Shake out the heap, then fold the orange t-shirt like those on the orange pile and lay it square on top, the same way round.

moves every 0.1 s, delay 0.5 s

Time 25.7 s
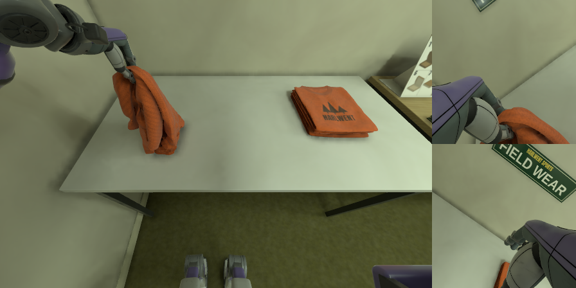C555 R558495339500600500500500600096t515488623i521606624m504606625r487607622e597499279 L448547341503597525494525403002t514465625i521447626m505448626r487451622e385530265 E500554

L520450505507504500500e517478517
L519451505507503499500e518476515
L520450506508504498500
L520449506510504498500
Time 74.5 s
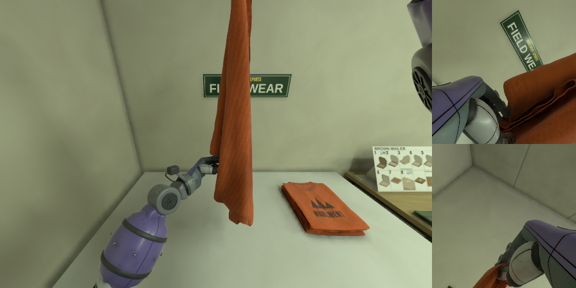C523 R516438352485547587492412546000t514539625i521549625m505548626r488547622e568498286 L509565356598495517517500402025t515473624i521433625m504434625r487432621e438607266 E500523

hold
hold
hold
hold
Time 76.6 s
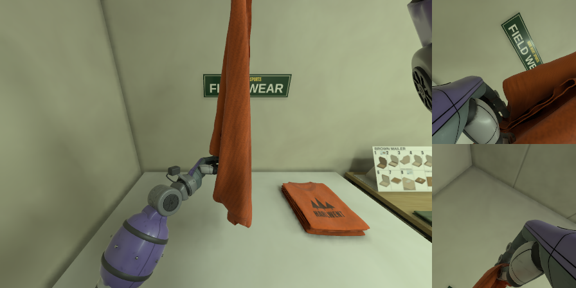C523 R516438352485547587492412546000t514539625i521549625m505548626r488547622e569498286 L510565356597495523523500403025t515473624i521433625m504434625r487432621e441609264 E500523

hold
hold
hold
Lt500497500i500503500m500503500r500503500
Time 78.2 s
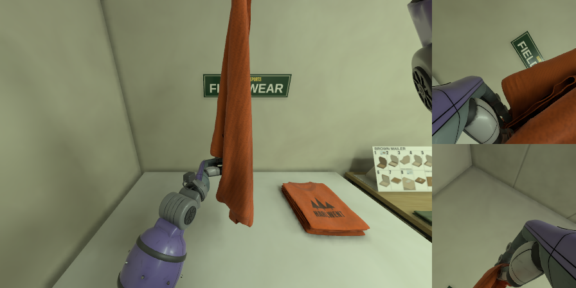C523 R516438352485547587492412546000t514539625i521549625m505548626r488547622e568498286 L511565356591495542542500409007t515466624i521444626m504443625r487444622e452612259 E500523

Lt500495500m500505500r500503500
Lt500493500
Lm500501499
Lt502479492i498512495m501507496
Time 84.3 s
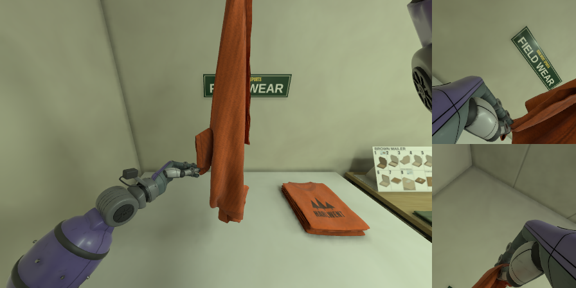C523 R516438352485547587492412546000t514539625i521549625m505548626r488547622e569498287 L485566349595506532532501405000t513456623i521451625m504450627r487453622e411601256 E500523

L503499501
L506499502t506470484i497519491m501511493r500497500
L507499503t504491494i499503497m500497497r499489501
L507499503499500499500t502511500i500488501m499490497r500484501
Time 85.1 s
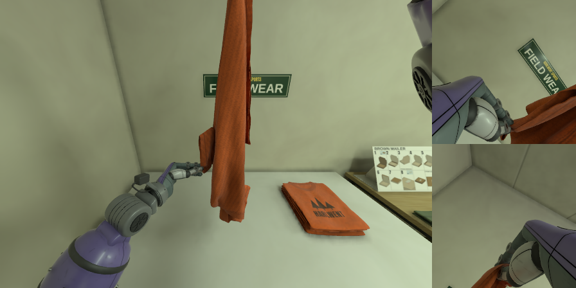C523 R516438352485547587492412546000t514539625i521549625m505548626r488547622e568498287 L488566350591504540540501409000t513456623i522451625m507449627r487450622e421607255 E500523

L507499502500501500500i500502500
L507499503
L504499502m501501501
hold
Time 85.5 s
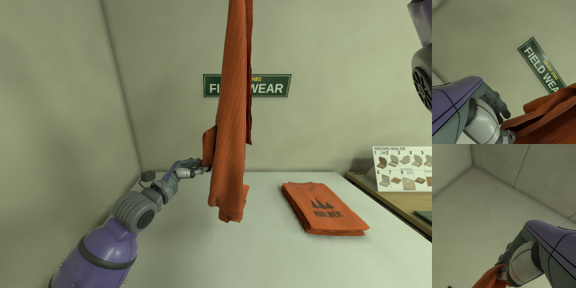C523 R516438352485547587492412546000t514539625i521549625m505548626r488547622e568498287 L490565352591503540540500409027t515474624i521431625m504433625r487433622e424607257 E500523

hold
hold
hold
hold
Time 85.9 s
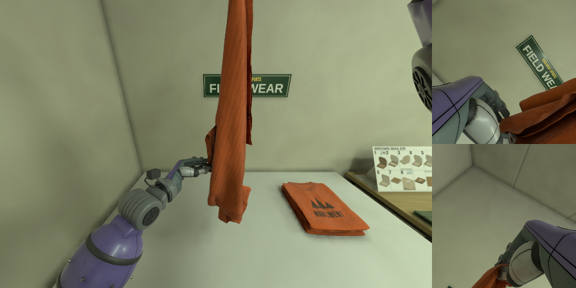C523 R516438352485547587492412546000t514539625i521549625m505548626r488547622e568498286 L493565352592503540540500408026t515474624i521433625m504433625r487433622e426607259 E500523

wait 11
L500500500500499500500
L501499501500496500500
L503499502500492500500
L503499502500490500500
L503500502500490500500e526509496
L503500502500490500500e520506498
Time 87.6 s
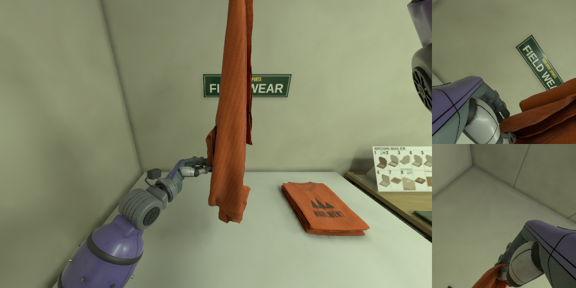C523 R516438352485547587492412546000t514539625i521549625m505548626r488547622e569498287 L493565352592503540540500408025t515474624i521433625m504433626r487433622e426608259 E500523

L503499502500490500500e515503500
L503499502500490500500e513502501
L503498502501491500500e511501502
L503500501500494500500
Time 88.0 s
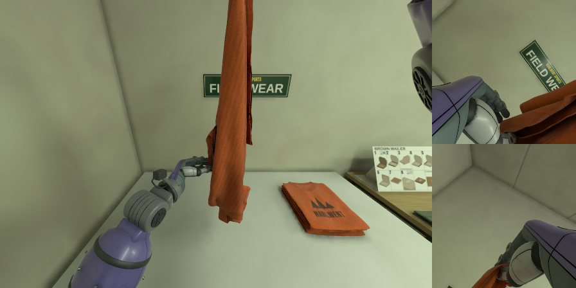C523 R516438352485547587492412546000t514539625i521549625m505548626r488547622e568498287 L493564354587503550550500413025t515474624i521433625m504434626r487433622e436611257 E500523

hold
hold
hold
hold
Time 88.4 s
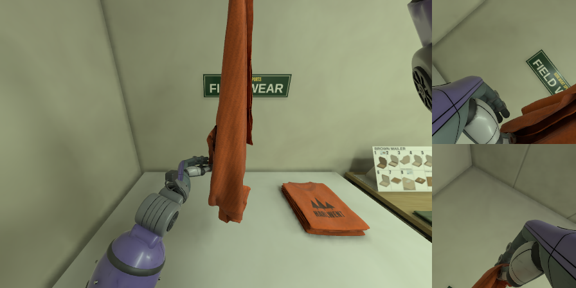C523 R516438352485547587492412546000t514539625i521549625m505548626r488547622e569498287 L494564355579504561562500421025t515474624i521433625m504434626r487433622e442612258 E500523

Lt500501500i500499500m500498499r500499500
L498500499500501500500t500507500i500493500m500493499r500493500e490498501
L495500497t500509500i500491500m500491500r500491500e483496501
L492499495500502500500
L490499494500503500500
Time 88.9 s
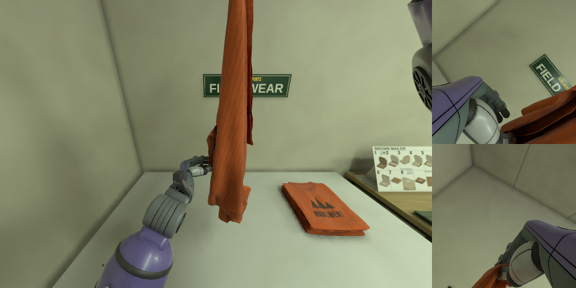C523 R516438352485547587492412546000t514539625i521549625m505548626r488547622e568498286 L495564355577503564564500423025t515474624i521433625m504434626r487433622e443612258 E500523

L489499493500504500500
L489499493500504500500
L489499492500503500500
L489499493500503500500
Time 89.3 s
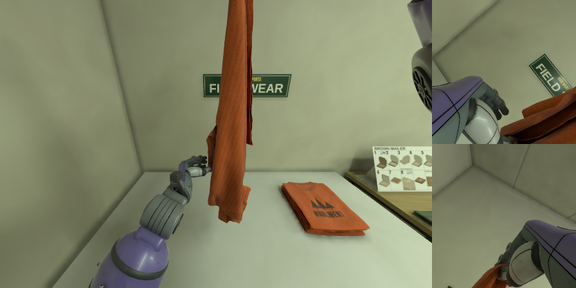C523 R516438352485547587492412546000t514539625i521549625m505548626r488547622e569498287 L493564354577503563563500422041t515481624i521425625m504425625r487425622e438611258 E500523

L491499494
L494499496500502500500
hold
L499499499
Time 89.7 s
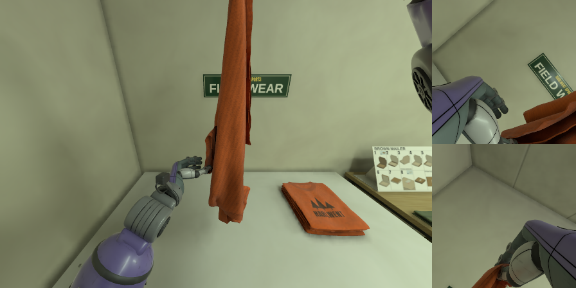C523 R516438352485547587492412546000t514539625i521549625m505548626r488547622e569498287 L489564351581504559559500419043t515483624i521424625m504424625r487424622e430610256 E500523

hold
hold
hold
hold
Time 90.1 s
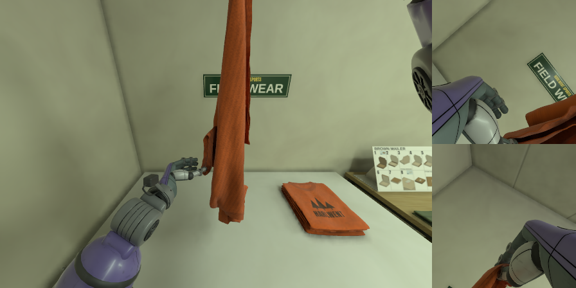C523 R516438352485547587492412546000t514539625i521549625m505548626r488547622e569498287 L486563349582504557557500418043t515483624i521424625m504424625r487424622e426610255 E500523

hold
hold
hold
hold
hold
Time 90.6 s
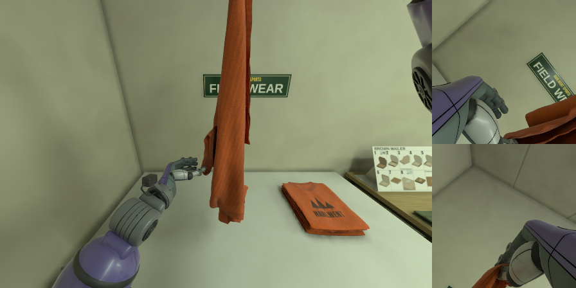C523 R516438352485547587492412546000t514539625i521549625m505548626r488547622e569498287 L486563349582503557557500418043t515483624i521424625m504424625r487424622e426609254 E500523

hold
L499500497501499500500
L498500494501497500500
L499500491500496500500
L500501491500496500500
L502500492
L503500492
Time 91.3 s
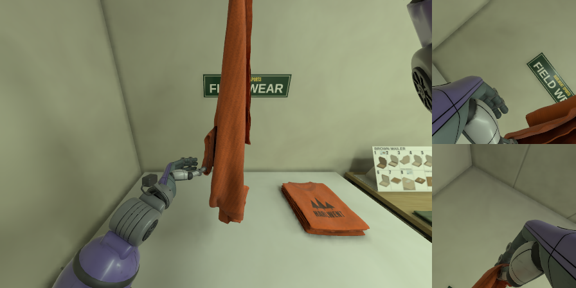C523 R516438352485547587492412546000t514539625i521549625m505548626r488547622e569498287 L486563349582503557557500418043t515483624i521424625m504424625r487424622e426610254 E500523

L505500492e501502497
L506500492
L504500495
hold
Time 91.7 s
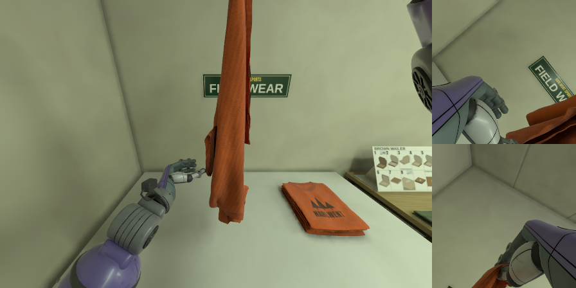C523 R516438352485547587492412546000t514539625i521549625m505548626r488547622e568498287 L485563346579503561561500421043t515483624i521424625m504424625r487424622e429612251 E500523

hold
hold
hold
hold
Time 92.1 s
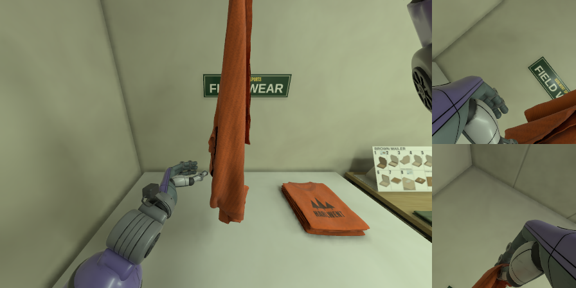C523 R516438352485547587492412546000t514539625i521549625m505548626r488547622e569498286 L487563342579503561561500421043t515483624i521424625m504424625r487424622e430613250 E500523

hold
L498500501500503501500t500503500i500496500m500496500r500496500
L496500504499508501500t500509500i500491500m500490500r500491500
L494500506499513501500t500513500i500487500m500487500r500487500
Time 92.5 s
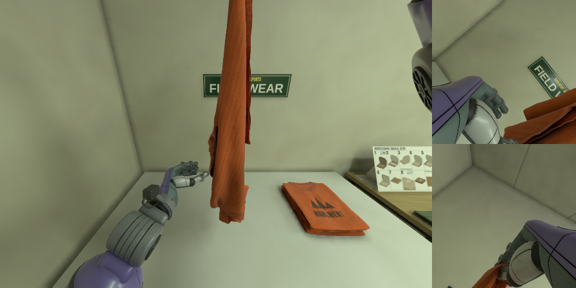C523 R516438352485547587492412546000t514539625i521549625m505548626r488547622e569498286 L487563342579503561561500421043t515483624i521424625m504424625r487424622e430613249 E500523

L492500508500516500500
L491500508500517500500
L491500508499518501500
L493499509499518501500
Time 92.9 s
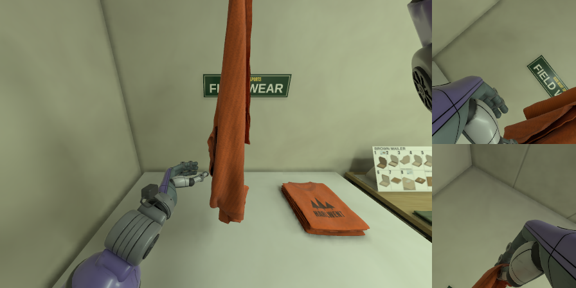C523 R516438352485547587492412546000t514539625i521549625m505548626r488547622e568498287 L487563343582504557557501418050t515486624i521420625m504420625r487420622e426611251 E500523

L494499509499517501500
L496500508500515501500e465449514
L497500506500511501500e474454513
L500501504500510500500e482458513
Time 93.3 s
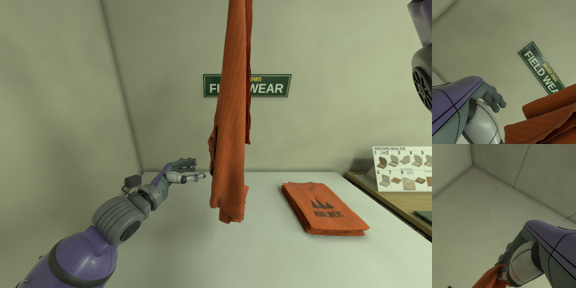C523 R516438352485547587492412546000t514539625i521549625m505548626r488547622e569498287 L485563345593505535535500407070t515496624i521411625m504411625r487410622e407599255 E500523

L498501506499509500500e488463512
L496501510499507501500e495475511
L498500509499507501500e502492510
L501500506500509500500e509507509
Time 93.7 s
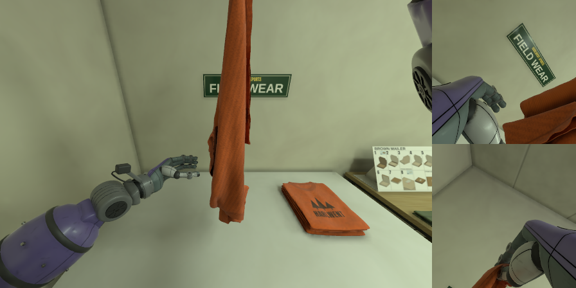C523 R516438352485547587492412546000t514539625i521549625m505548626r488547622e569498286 L483563348599506515515500401070t515496624i521411625m504411625r487410622e393579260 E500523

L501498506501510500500e513514509
L502499509501512500500
L503501512500515500500
L503500514500518500500
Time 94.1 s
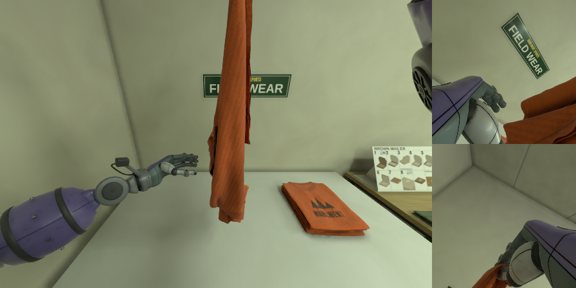C523 R516438352485547587492412546000t514539625i521549625m505548626r488547622e569498287 L482564351600507504504499400070t515496624i521411625m504411625r487410622e391569265 E500523

L504499513500518501500
L506500511500517501500
L508499508500516501500
L511500503500512500500
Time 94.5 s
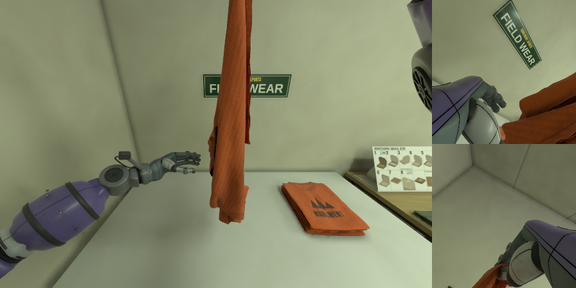C523 R516438352485547587492412546000t514539625i521549625m505548626r488547622e569498287 L483563354599507486486500401070t515496624i521411625m504411625r487410622e399576271 E500523

L514500499
L518501495
L519500492
L521501491
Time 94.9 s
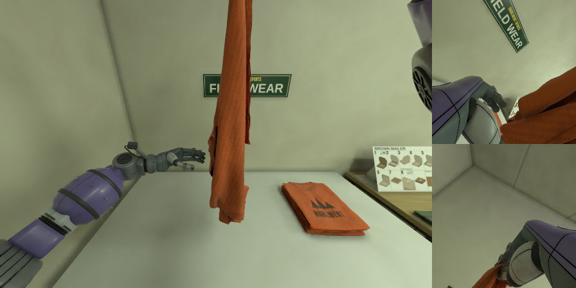C523 R516438352485547587492412546000t514539625i521549625m505548626r488547622e569498286 L485563358592507462462500407070t515496624i521411625m504411625r487410622e411575283 E500523

L521500491
L517500493
L512500494
L506500496
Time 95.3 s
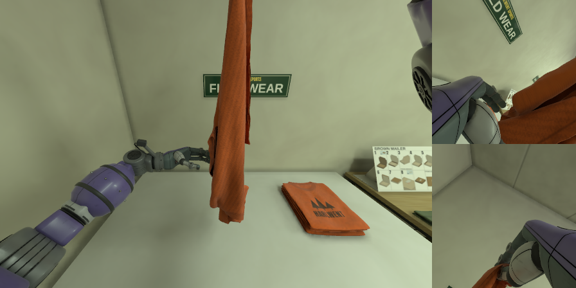C523 R516438352485547587492412546000t514539625i521549625m505548626r488547622e569498287 L492563356590507458458500409070t515496624i521411625m504411625r487410622e414575285 E500523

L502500499
hold
hold
hold
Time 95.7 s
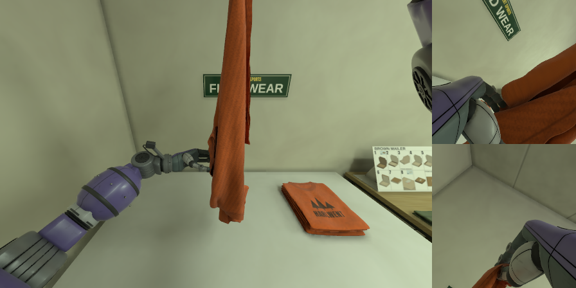C523 R516438352485547587492412546000t514539625i521549625m505548626r488547622e568498286 L499563353590507458458500409070t515496624i521411625m504411625r487410622e415577284 E500523

hold
hold
hold
hold
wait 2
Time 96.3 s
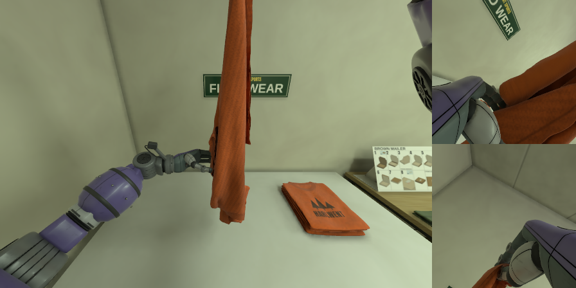C523 R516438352485547587492412546000t514539625i521549625m505548626r488547622e569498286 L499563352591507458458500409070t515496624i521411625m504411625r487410622e415577284 E500523

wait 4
L501501499t500493500i500504500m500504500r500503500
L501502499i500506500m500505500r500505500
L501502499t500493500m500505500
L501502499t500494500i500505500m500505500r500505500
Li500505500m500505500r500505500
Lt500496500i500505500m500505500r500505500
Lt500496500i500505500m500505500r500505500
Lt500496500i500505500m500505500r500505500
Li500505500m500505500r500505500
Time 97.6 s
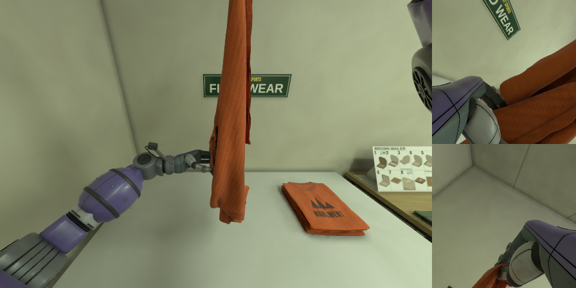C523 R516438352485547587492412546000t514539625i521549625m505548626r488547622e569498286 L500564352591507458458500409058t515489624i521416625m504416625r487415622e415577284 E500523

Lt500497500i500505500m500505500r500505500
Lt500497500i500505500m500505500r500506500
Lt500497500i500505500m500505500r500506500
Lt500497500i500505500m499505500r500506500
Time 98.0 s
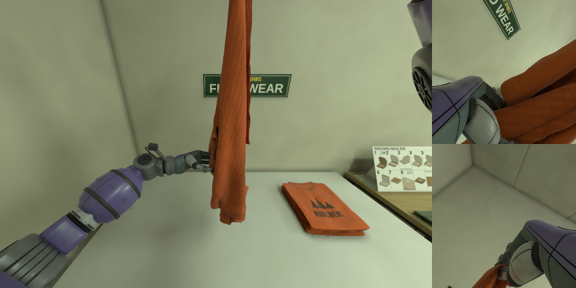C523 R516438352485547587492412546000t514539625i521549625m505548626r488547622e569498287 L500564352591507458458500409047t515484624i521422625m504422625r487421622e415578284 E500523

Lt500497500i500505500m499505500r500506500
Lt500497500i500505500m500505500r500506500
Lt500496500i500505500m500505500r500506500
Li500505500m500505500r500506500
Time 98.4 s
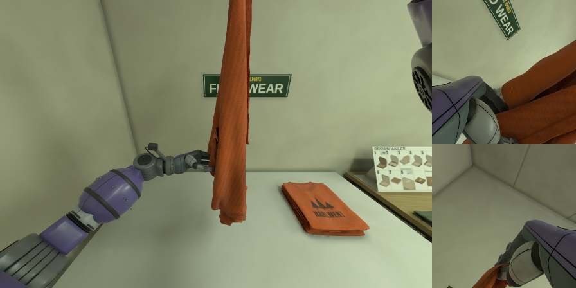C523 R516438352485547587492412546000t514539625i521549625m505548626r488547622e569498286 L500564352591507458458500409037t515480624i521429625m505428625r487428622e415578284 E500523

Lt500496500i500505500m500505500r500506500
Lt500496500i500505500m500505500r500506500
Lt499496500i500505500m500505500r500506500
Lt499496500i500505500m500505500r500506500
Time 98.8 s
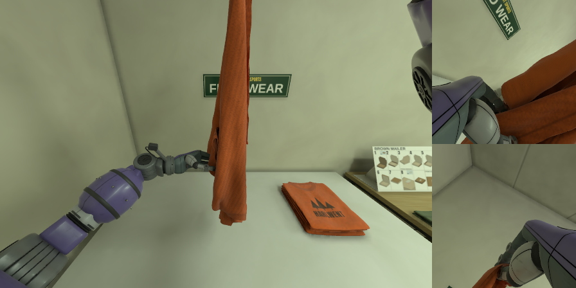C523 R516438352485547587492412546000t514539625i521549625m505548626r488547622e569498286 L500564352591507458458500409028t515477624i521435625m504435625r487435622e415578284 E500523

L498499500t500495500i500505500m500506500r500506500e496496500
L492498500500499501500t500495500i500506500m500506500r500506499
L484497500501498502500t500495500i500506500m500506500r500506499
L476495500501497503500t500495500i500506499m500506499
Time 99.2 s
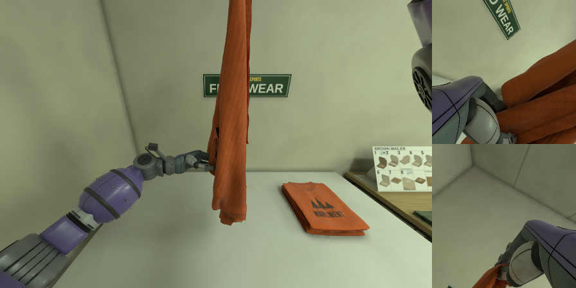C523 R516438352485547587492412546000t514539625i521549625m505548626r488547622e569498286 L500564352591507458458500409017t516473624i521441625m504441626r487442622e415578284 E500523

L471494500501496503500t500495500i500506498m500505499
L469494500501495504500t500494500
L469495500501495504500t500494499i500503499m500502499
L470494500502496503500t502478492i499512495m501507496
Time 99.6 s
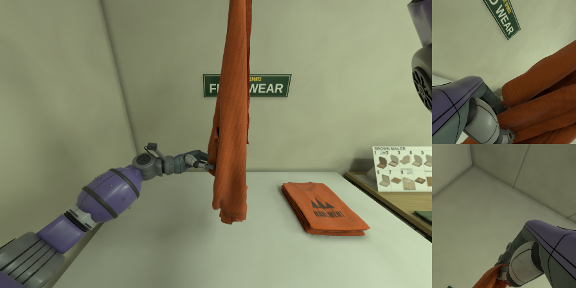C523 R516438352485547587492412546000t514539625i521549625m505548626r488547622e568498286 L498564352591508459459500409005t515467624i521447626m504448626r487450622e412576283 E500523

L469494500502496503500t504464483i497521490m502511494
L470494500501496504500t506458477i496525487m502514492
L472495500501496503500m502513493
L478495500501497502500e488491492
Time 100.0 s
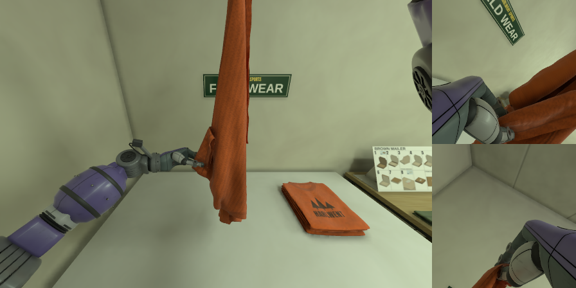C523 R516438352485547587492412546000t514539625i521549625m505548626r488547622e568498286 L487562352592513464464499407001t515466625i521450625m504451626r487453621e406574280 E500523

L486498500500498502500i496525487m502514493
L492498500m502514492
hold
Lt507458477
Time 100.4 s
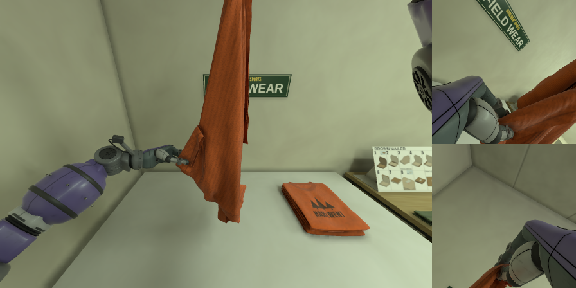C523 R516438352485547587492412546000t514539625i521549625m505548626r488547622e569498286 L473559353594519471471500404000t514463625i522451625m503451626r487453621e398570274 E500523

hold
hold
R504502500 L495493500502498502500
R509505500499500500500 L489484500504496505500
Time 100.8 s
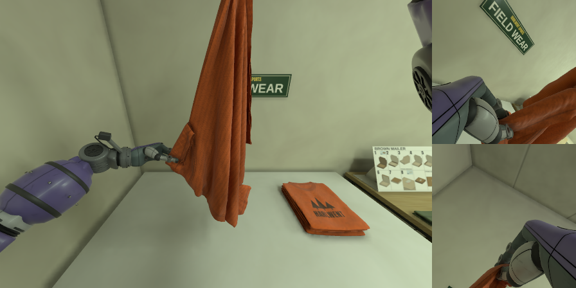C523 R516438352485547587492412546000t514539625i521549625m505548626r488547622e569498286 L468558353594521474473499404000t514464625i522451625m504452626r487453621e396568272 E500523

R515509500 L483473499506494509500
R518512500499500499500 L479468498507493511500
R521513500498500499500 L477465498507492512500
R522513500 L476464498507491512500
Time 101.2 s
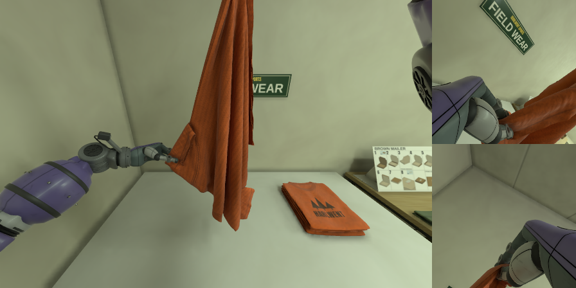C523 R516438352485547587492412546000t514539625i521549625m505548626r488547622e569498286 L468558353594521474473499404000t514464625i521451625m503452626r487453621e395567272 E500523

R521513500498500500500 L476464498507491512500
R520514500 L476464498508492512500
R520513500498500500500 L477463499508492512500
R520513501 L479465499507492512500e495477495
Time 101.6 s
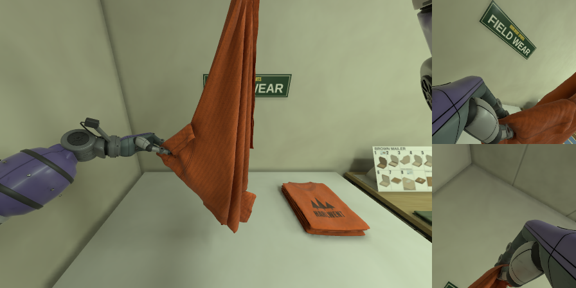C523 R523442352485548586491412548000t514540625i521549625m505548626r488547622e576502287 L460547353592535485482505402000t514464625i521451625m503452626r487453621e389558269 E500523

R520514501498500499500 L479463498508491512500
R520514500 L481464498508491512500
R518514499498500500500 L485464498508492512500
R517515500 L487464498508492512500
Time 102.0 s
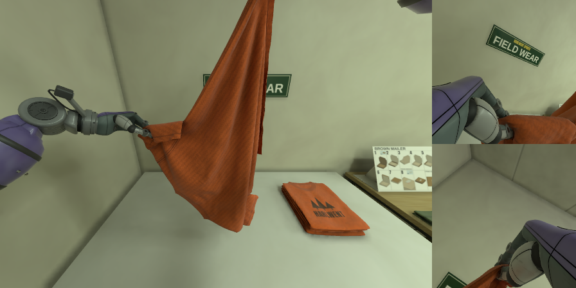C523 R531448352485550585491414549000t514540625i521549625m505548626r488547622e583507286 L450533353586552500492514401000t514464625i521451625m503452626r487453621e386549266 E500523

R517515501498500501500 L489463498510493511500
R516515500497500502500 L492464498511494510500
R515515500497500502500 L494464498512494510500
R514516500497500502500 L496463498512494510500
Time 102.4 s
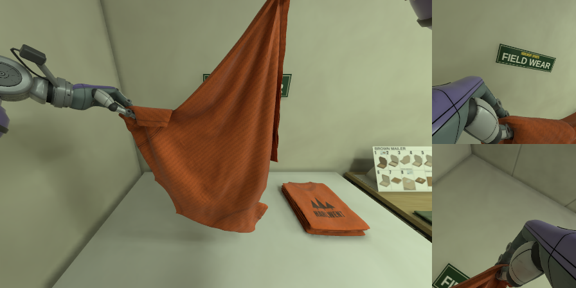C523 R539453352486552584491415551000t514540625i521549625m505548626r488547622e590512284 L441519353575564517501524403000t514464625i521451625m503452626r487453621e385540266 E500523

R514517500497500503500 L498463498512495509500
R513518500497500503500 L500462499512495509500e506481503
R513518500497500502500e510515496 L501462499512495510500
R513517500498500502500 L501462498513495510500
